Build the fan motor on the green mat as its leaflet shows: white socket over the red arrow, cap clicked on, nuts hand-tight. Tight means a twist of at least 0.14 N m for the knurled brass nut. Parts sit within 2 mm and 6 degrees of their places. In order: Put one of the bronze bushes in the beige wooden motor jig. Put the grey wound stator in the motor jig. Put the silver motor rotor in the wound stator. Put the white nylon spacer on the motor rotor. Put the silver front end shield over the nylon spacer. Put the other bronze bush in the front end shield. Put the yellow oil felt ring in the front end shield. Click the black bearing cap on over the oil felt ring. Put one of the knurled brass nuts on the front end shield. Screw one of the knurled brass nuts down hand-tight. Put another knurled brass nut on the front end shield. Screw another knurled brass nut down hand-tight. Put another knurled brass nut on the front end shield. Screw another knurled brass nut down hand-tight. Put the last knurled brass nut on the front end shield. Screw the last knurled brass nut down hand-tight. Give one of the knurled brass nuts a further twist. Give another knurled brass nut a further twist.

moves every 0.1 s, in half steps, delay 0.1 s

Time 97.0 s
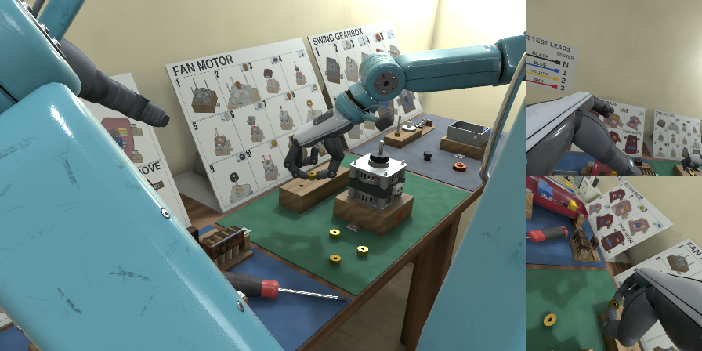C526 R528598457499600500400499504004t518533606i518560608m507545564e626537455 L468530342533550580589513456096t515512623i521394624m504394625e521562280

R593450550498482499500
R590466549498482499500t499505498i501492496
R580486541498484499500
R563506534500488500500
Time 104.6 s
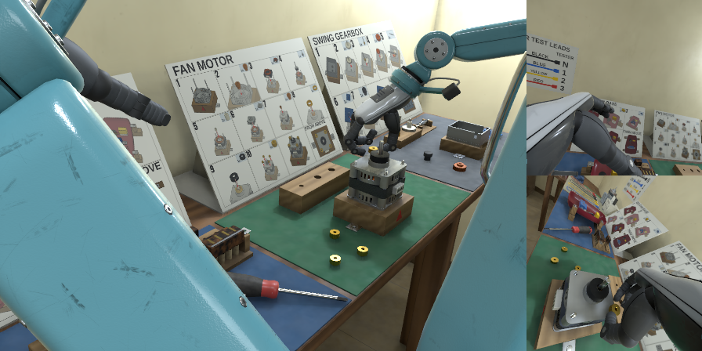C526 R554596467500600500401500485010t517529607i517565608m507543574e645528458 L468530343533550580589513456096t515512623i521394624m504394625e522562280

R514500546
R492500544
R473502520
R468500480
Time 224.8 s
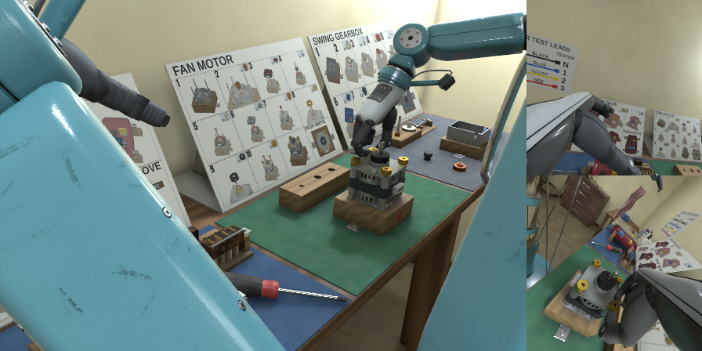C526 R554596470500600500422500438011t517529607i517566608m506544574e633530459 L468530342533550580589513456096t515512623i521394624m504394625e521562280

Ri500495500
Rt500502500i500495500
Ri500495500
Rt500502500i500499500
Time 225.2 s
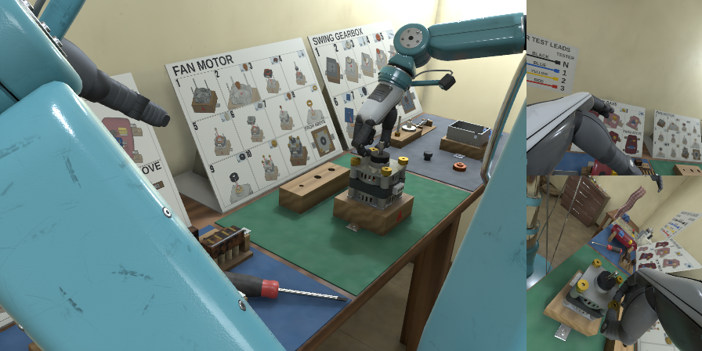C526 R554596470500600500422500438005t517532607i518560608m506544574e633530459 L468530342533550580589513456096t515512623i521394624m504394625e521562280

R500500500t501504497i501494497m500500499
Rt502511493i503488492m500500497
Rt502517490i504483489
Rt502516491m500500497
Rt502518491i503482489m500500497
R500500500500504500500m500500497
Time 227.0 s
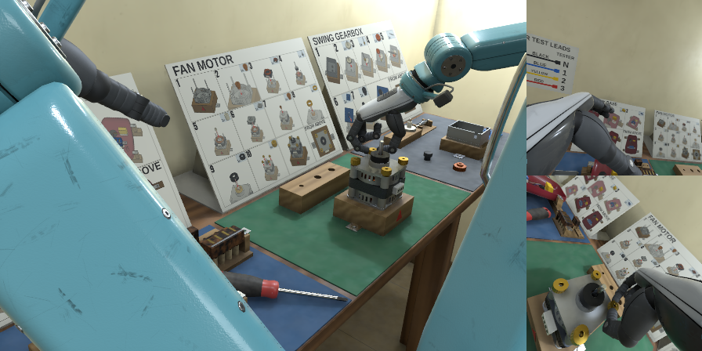C526 R555596470500600500405500530004t516533606i519560608m506545563e648529457 L468530342533550580589513456096t515512623i521394624m504394625e521562280

R502502501501516498500
R502502501501532498500
R502502501500538500500
R502502501498538499500
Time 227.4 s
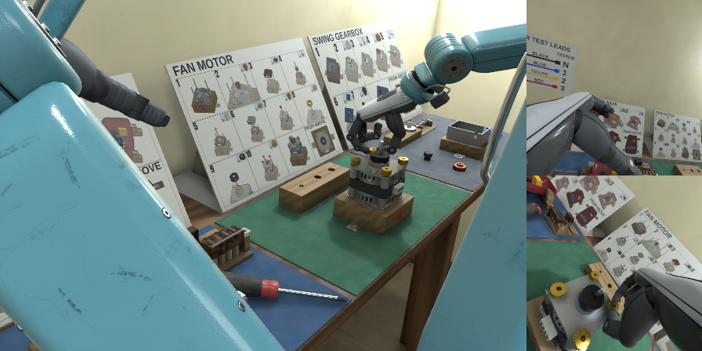C526 R555596470500600500410500543004t516533606i519560608m506545562e648532456 L468530342533550580589513456096t515512623i521394624m504394625e521562280

R502502501498540499500
R502500501500538500500
R502500501500524500500
hold
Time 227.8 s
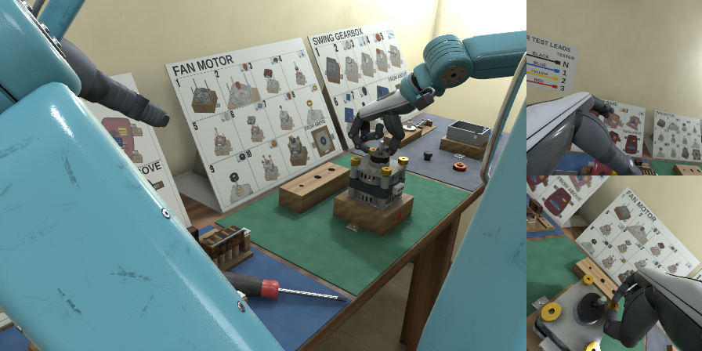C526 R555596470499600500424500566004t514533607i519560609m506545562e646536454 L468530342533550580589513456096t515512623i521394624m504394625e521562280

hold
Rt505514493i502485491
Rt502505498i501495497
Rt499499500i499500500
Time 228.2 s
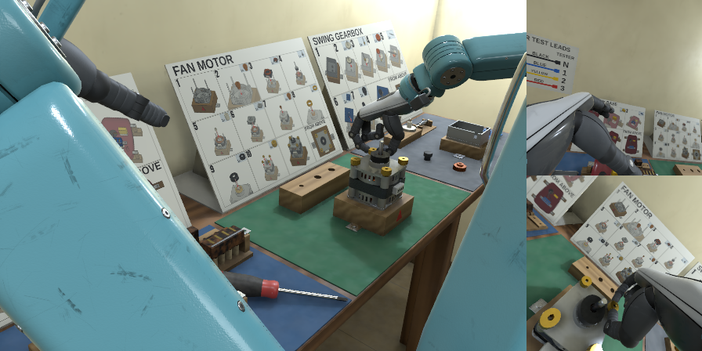C526 R555596471500600500425500566004t515533607i521560609m506545562e646536454 L468530342533550580589513456096t515512623i521394624m504394625e521562280

Rt499498500i499502500
Ri499502500
Rt500497500i499503500
Rt500494500i499507500m500499502
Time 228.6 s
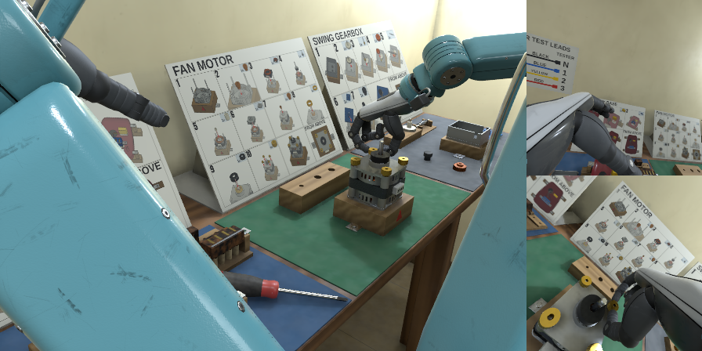C526 R555596470500600500425500566007t514531607i519562609m506545562e646536454 L468530342533550580589513456096t515512623i521394624m504394625e521562280

Rt501495500i498506499m500499506
Rt502498500m500498507
Ri499500499m500499507
Rt502501500m500500506
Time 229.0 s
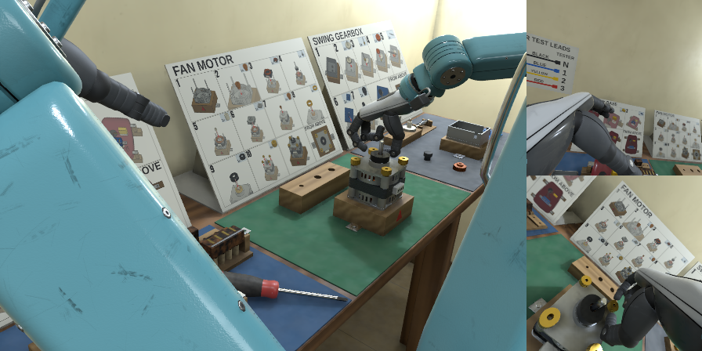C526 R555596470500600500425500566014t515526607i517568608m506543569e646536454 L468530342533550580589513456096t515512623i521394624m504394625e521562280

hold
hold
R500502500501462498500
R498502499501424498500m500500501
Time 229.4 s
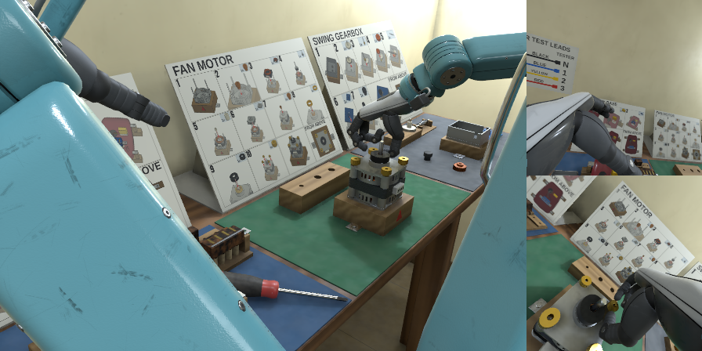C526 R555597470501600500419501558013t517527607i517567608m506543573e647534454 L468530342533550580589513456096t515512623i521394624m504394625e521562280

R499500502500414500500e503446529
R499498502499422502500
R499498502499426502500
R499500502500428500500
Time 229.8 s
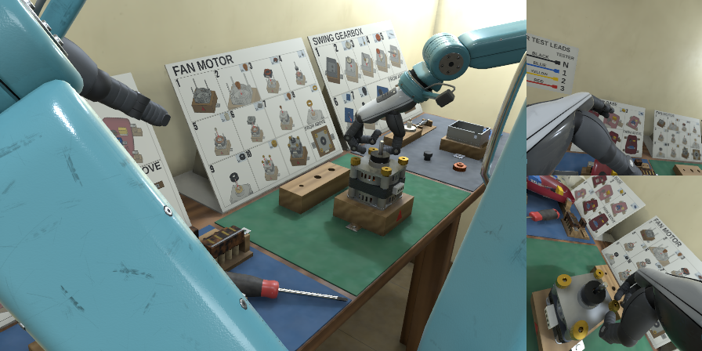C526 R555597470501600500400501503013t517527607i517567608m506543574e646525459 L468530342533550580589513456096t515512623i521394624m504394625e522562280

R497498501500426500500
R498500499498420499500
R496498498497412501500
R496498498498436504500
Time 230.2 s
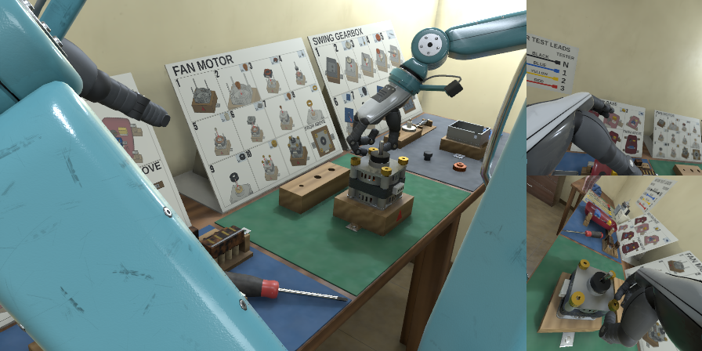C526 R555597471501600500411501455013t517527607i517567608m506543574e636527460 L468530342533550580589513456096t515512623i521394624m504394625e522562280

R496498498499472502500
hold
hold
Rt500502500i500498500
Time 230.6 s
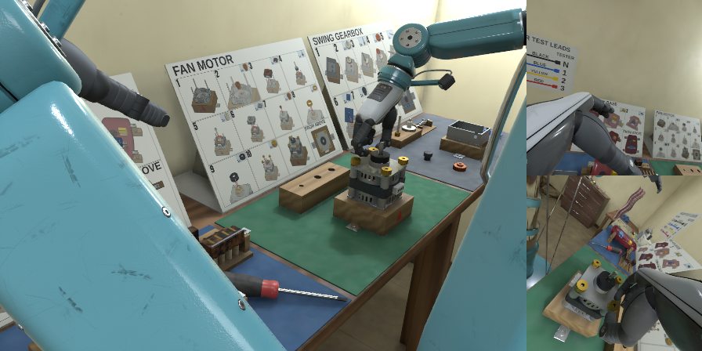C526 R554596470500600500422500437013t517527607i517567608m506543574e632528460 L468530342533550580589513456096t515512623i521394624m504394625e522562280

Rt501505499i501495500
R502500501
Rt500503500i500495500
Rt500502500i500495500
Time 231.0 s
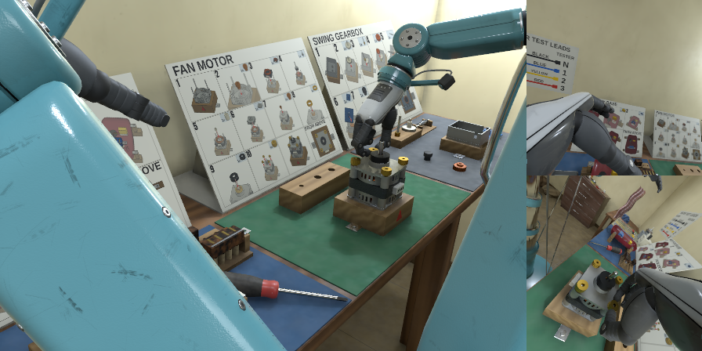C526 R554596470500600500422500438006t518531606i518562608m507543574e633528460 L468530342533550580589513456096t515512623i521394624m504394625e522562280

Ri499500500
Rt500502498i501495497m500500499
Rt501510494i502489493m500500497
Rt502516491i504483490
Rm500500497
R500500500500502500500t502518491i504482490m500500497
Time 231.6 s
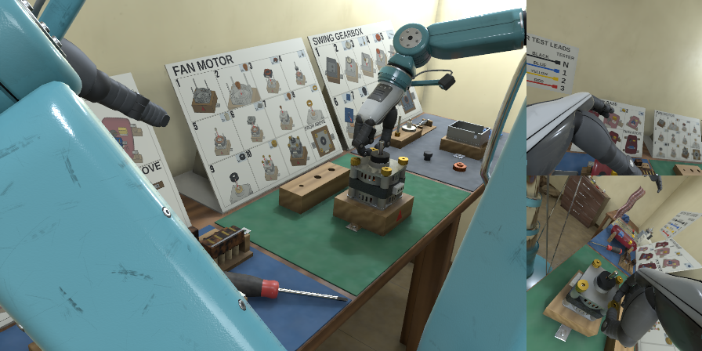C526 R554596470500600500422500438004t518533605i518560607m507543572e633528460 L468530342533550580589513456096t515512623i521394624m504394625e522562280

R500500500500518500500m500500497
R502500501500538500500m500500497
R502502501500548500500m500500497
R501502503500550500500
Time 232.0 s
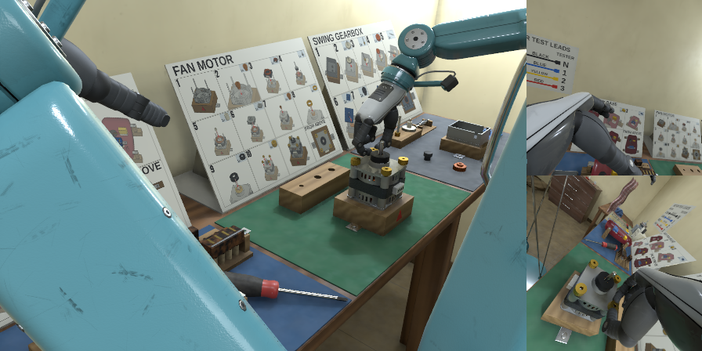C526 R555596470500600500410500457004t515533606i518560608m507543567e638527460 L468530342533550580589513456096t515512623i521394624m504394625e522562280

R501502503500536500500m500500497
Re510490503
hold
Rt507518490m500501498
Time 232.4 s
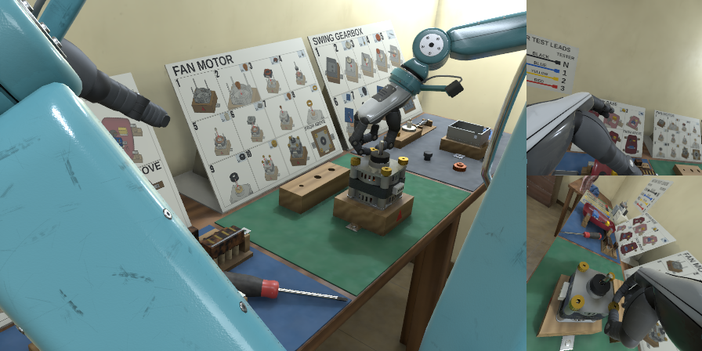C526 R555596470500600500404500471003t513533606i518560608m507543565e641525461 L468530342533550580589513456096t515512623i521394624m504394625e522562280

hold
R502502505501512498500
R502502505501524498500
R502502505500522500500
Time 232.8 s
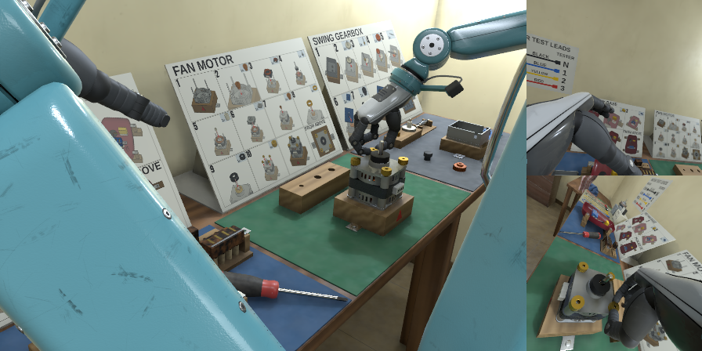C526 R555596470500600500403500476004t513533606i518560608m507544563e642525461 L468530342533550580589513456096t515512623i521394624m504394625e522562280

hold
hold
R499500502500500500500t509518489m500501500
hold
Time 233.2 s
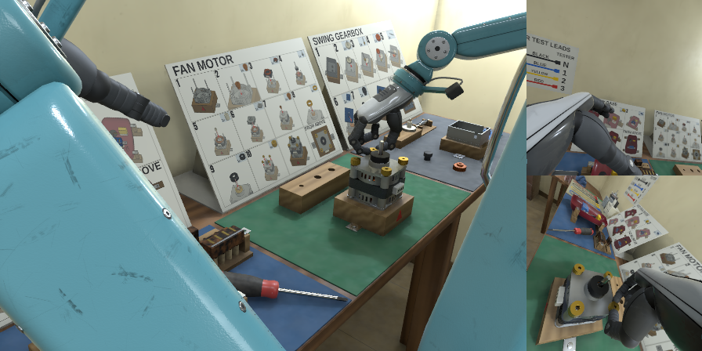C526 R555596470500600499402500483004t513533606i518560608m507545563e643524460 L468530342533550580589513456096t515512623i521394624m504394625e522562280

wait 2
Rt508518490i504484490
Rt504509496i502492496
Rt499500500i500499500
Rt500499500i500501500
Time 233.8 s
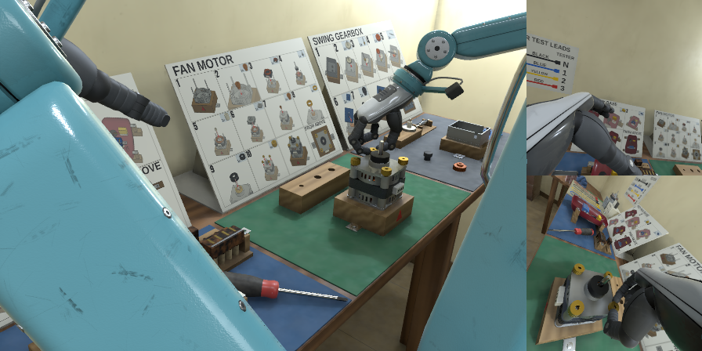C526 R555596470500600499402499482005t514533607i519560608m507545563e643524460 L468530342533550580589513456096t515512623i521394624m504394625e522562280

Rt500498500i499502500
Rt500497500i499503500
Rt500496500i500504500
Rt501494500i499506500m500499504
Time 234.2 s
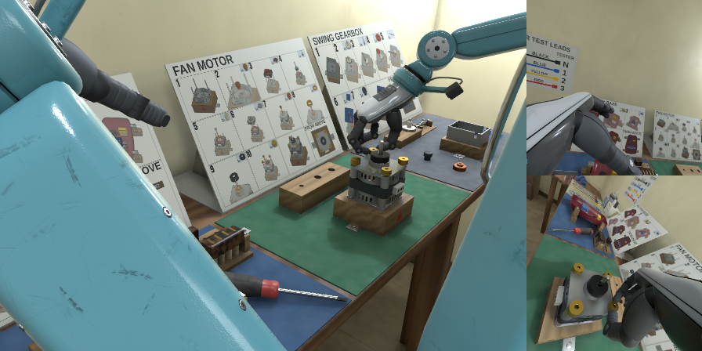C526 R554596470500600499401500483010t514529607i518563608m507545563e643524460 L468530342533550580589513456096t515512623i521394624m504394625e522562280

Rt502497500m500498507
Rt503499500m500498507
Rm500500506
Rm500500505
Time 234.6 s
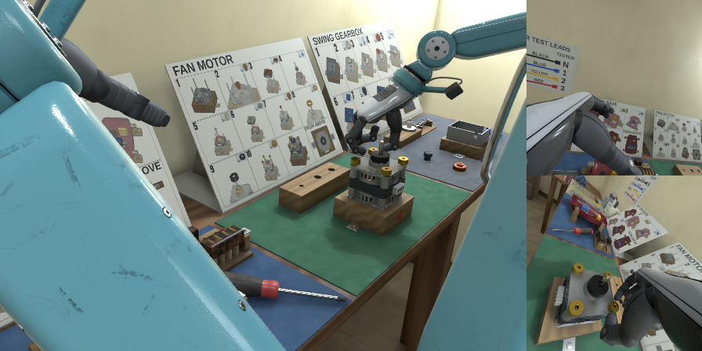C526 R554596470500600499401500483014t516526607i517568608m507543571e643524460 L468530342533550580589513456096t515512623i521394624m504394625e522562280

hold
hold
R503478495501492498500
R503454486501482498500
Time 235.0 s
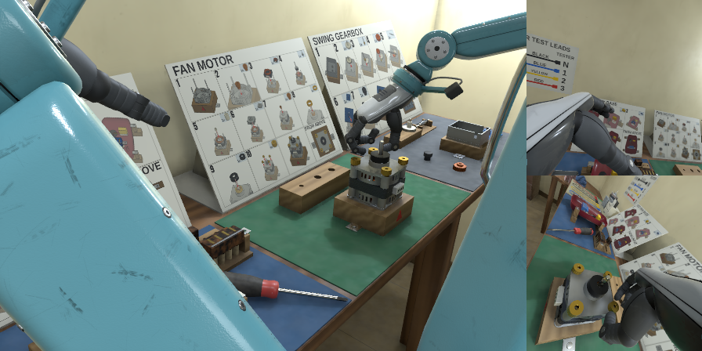C526 R555595470500600500402500481014t517527607i517568608m507543574e643524461 L468530342533550580589513456096t515512623i521394624m504394625e522562280

R503442456502464501500
R502446424500446500500
R504470413500442500500
R502496417498444499500
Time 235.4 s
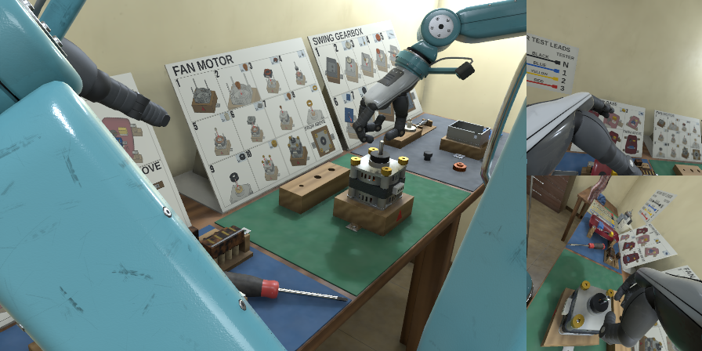C526 R555585459500600501411500454014t517527607i517568608m507543574e644521462 L468530342533550580589513456096t515512623i521394624m504394625e522562280

R503526440498452499500
R501544469498462499500
R499544488498474499500
R499534497500486500500
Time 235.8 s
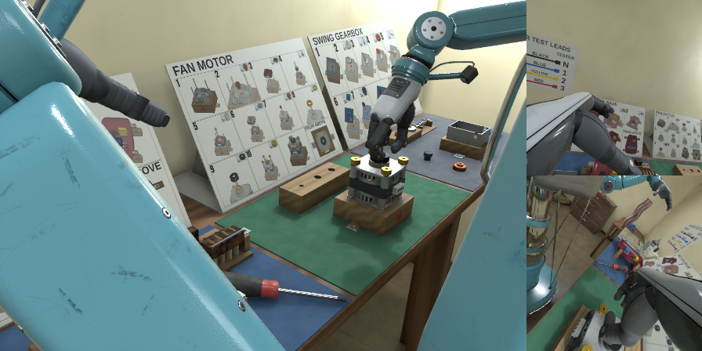C526 R556591448500600500431500428014t517527607i517568608m507543574e638526461 L468530342533550580589513456096t515512623i521394624m504394625e522562280

R500524500500494500500
R500518500
R500512500
R500510500
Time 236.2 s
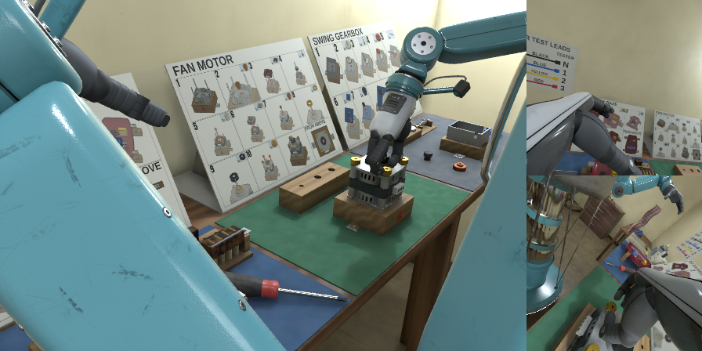C526 R556595448500600500434500425014t517527607i517568608m507543574e637528460 L468530342533550580589513456096t515512623i521394624m504394625e522562280

hold
hold
hold
Rt501505500i501494500
hold
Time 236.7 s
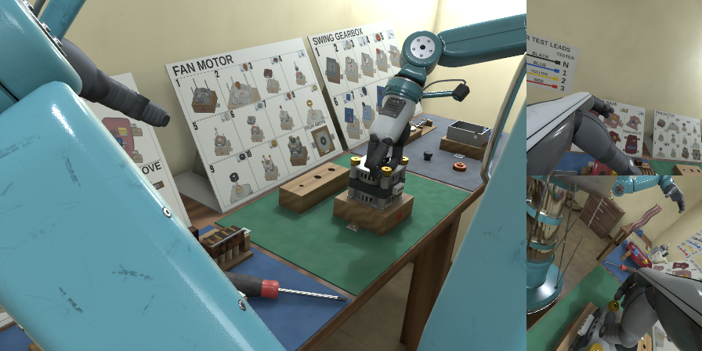C526 R556596448500600500434500425014t517527607i517567608m507543574e636528460 L468530342533550580589513456096t515512623i521394624m504394625e522562280

Ri501494500
Ri501494500
Ri501494500
Rt500500498i501496497
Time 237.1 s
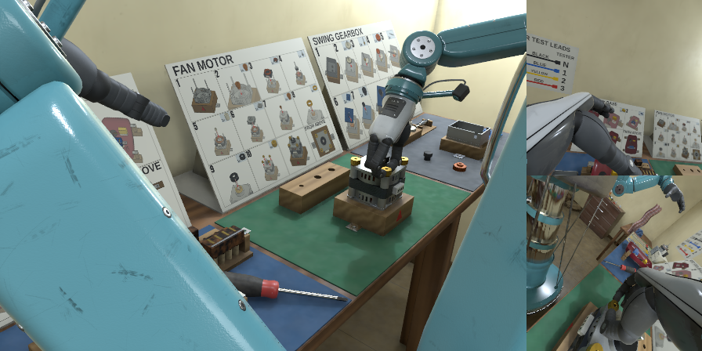C526 R556596448500600500434500425006t518531607i518561609m507543574e636528460 L468530342533550580589513456096t515512623i521394624m504394625e522562280

Rt501508495i502491493m500500497
Rt502515491i503485489
Rt502516492i503484490m500500497
Rt502518491i503482489m500500497
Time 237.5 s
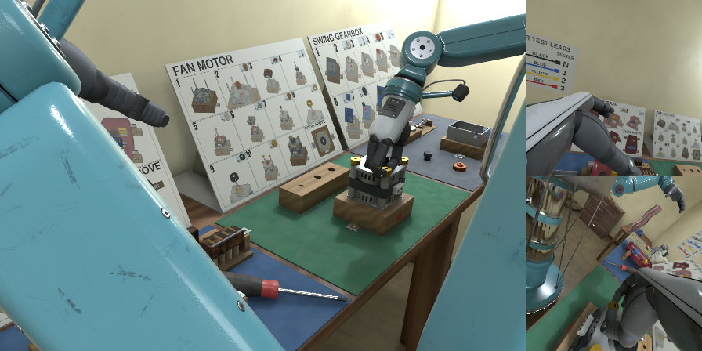C526 R556596448500600500434500425004t518532606i518560608m507543571e636528460 L468530342533550580589513456096t515512623i521394624m504394625e522562280

R501500503500514500500i504481489m500500497
R501500503500540500500m500500497e529488502
R503502504500560500500m500500497
R503502504500566500500
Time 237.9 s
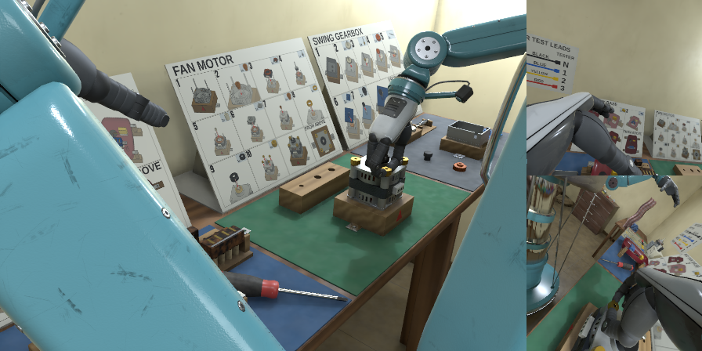C526 R556596448500600500421500439004t517532606i518560608m507543568e641526460 L468530342533550580589513456096t515512623i521394624m504394625e522562280

R503502504500568500500m500500497
R503502504500568500500
R504502502500566500500
R504502502500566500500m500501498
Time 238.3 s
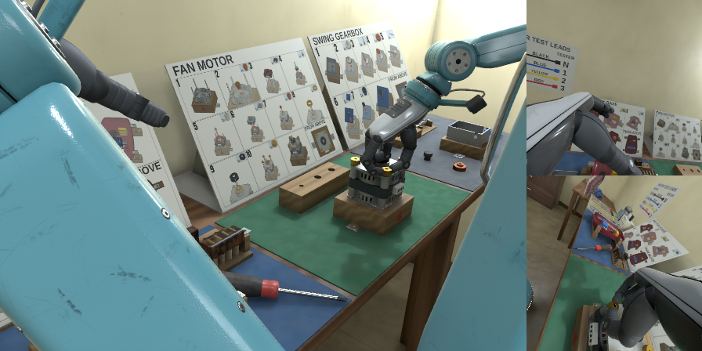C526 R556596448501600500401501483004t516533606i518559608m507543565e648527458 L468530342533550580589513456096t515512623i521394624m504394625e522562280

R504502502500552500500
R501500503500528500500
hold
hold
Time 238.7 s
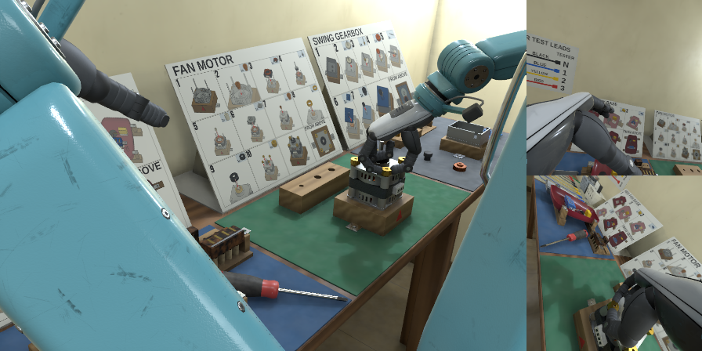C526 R556596448500600500401500513004t516533606i518559609m507544563e650530456 L468530342533550580589513456096t515512623i521394624m504394625e522562280

hold
R502502501500508500500
R502502501500514500500
R502502501500510500500
